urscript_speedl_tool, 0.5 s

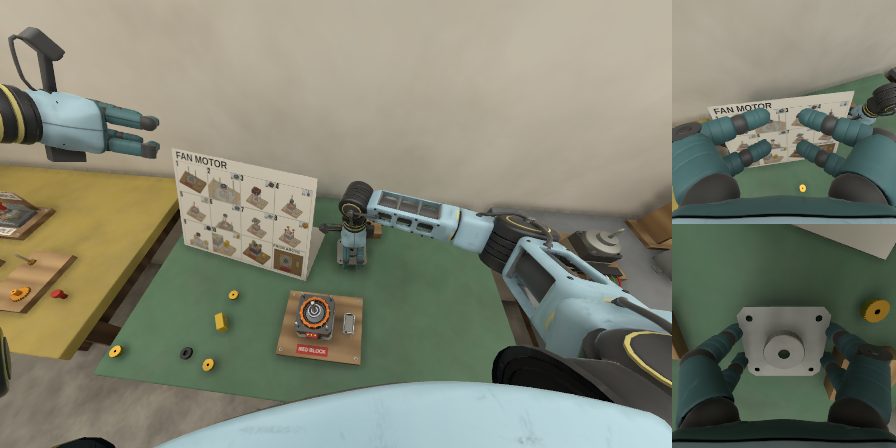R 48 588 347, 1 100 0, 2 0 100, 82, tips 19 -49 131, 19 49 131, -19 49 131, -19 -49 131. L -302 204 349, 35 57 74, 90 0 -43, 24, tips 19 20 109, 19 -20 109, -19 -20 109, -19 20 109. Base. Camera 1441, 0 79 61, 100 0 0

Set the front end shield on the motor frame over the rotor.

speedl(in_tool([-0.012, -0.060, -0.172, 0.00, 0.01, 0.03]), a=5) # right
rq_move(102) # right
set_thumb([0.000, 0.000, 0.000]) # right
set_index([0.000, 0.000, 0.000]) # right
set_middle([0.000, 0.000, 0.000]) # right
set_ring([0.000, 0.000, 0.000]) # right
speedl(in_tool([0.001, 0.001, 0.000, 0.00, 0.00, 0.00]), a=5) # left
rq_move(200) # left
set_thumb([0.000, 0.000, 0.000]) # left
set_index([0.000, 0.000, 0.000]) # left
set_middle([0.000, 0.000, 0.000]) # left
set_ring([0.000, 0.000, 0.000]) # left
set_base([0.000, 0.000, 0.000])
